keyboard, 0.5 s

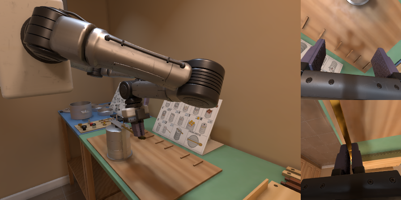R -53 275 660, 14 97 -20, 83 0 56, 8. L -79 235 990, -14 95 -29, -90 0 43, 93. Base. Camera 1331, -1 21 98, 100 3 0

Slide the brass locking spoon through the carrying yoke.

R> a23 w31 x8 L> x1
